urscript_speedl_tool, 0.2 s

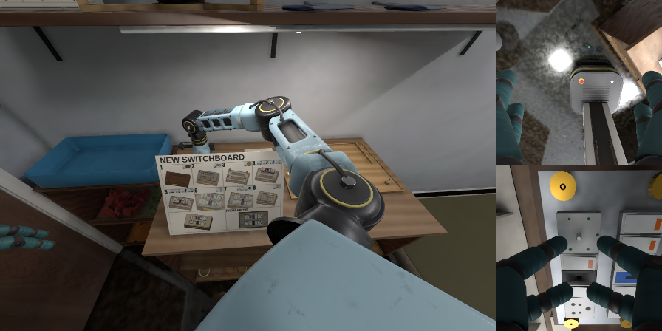R -189 539 523, 0 100 0, -5 0 100, 26, tips 19 -18 131, 19 24 131, -19 14 109, -19 -13 109. L -463 354 76, 0 100 0, 58 0 81, 112, tips 19 66 131, 19 -66 131, -19 -66 131, -19 66 131. Base. Head -54 46. Camera 625, 0 72 70, 100 0 0

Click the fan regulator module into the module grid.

speedl(in_tool([0.000, 0.000, 0.000, 0.00, 0.00, 0.00]), a=5) # right
rq_move(215) # right
set_thumb([0.000, 0.000, 0.000]) # right
set_index([0.000, -0.023, 0.001]) # right
set_middle([0.000, 0.000, 0.000]) # right
set_ring([0.000, 0.000, 0.000]) # right
speedl(in_tool([0.000, 0.000, 0.000, 0.00, 0.00, 0.00]), a=5) # left
rq_move(0) # left
set_thumb([0.000, 0.000, 0.000]) # left
set_index([0.000, 0.000, 0.000]) # left
set_middle([0.000, 0.000, 0.000]) # left
set_ring([0.000, 0.000, 0.000]) # left
set_base([0.000, 0.000, 0.00])
set_head([0.00, 0.00])
